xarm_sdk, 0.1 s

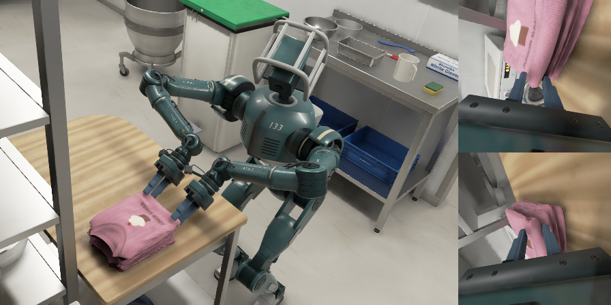R 546 -57 892, 83 8 -55, -55 2 -83, 30. L 542 79 888, 82 0 -57, -57 -4 -82, 31. Base. Camera 1243 835 1892, -62 -53 -58, -72 68 14
right.set_servo_cartesian([546.1, -56.7, 891.5, -123.4, 3.2, -86.9])
right.set_gripper_position(235)
left.set_servo_cartesian([542.1, 79.0, 887.7, -124.6, -1.9, -88.7])
left.set_gripper_position(239)
base.move(0.0, 0.0, 0.0)

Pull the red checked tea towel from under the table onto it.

right.set_servo_cartesian([535.3, -56.4, 893.0, -123.4, 3.2, -86.9])
left.set_servo_cartesian([531.2, 79.6, 889.5, -124.6, -1.8, -88.6])
base.move(0.0, -0.1, 0.0)
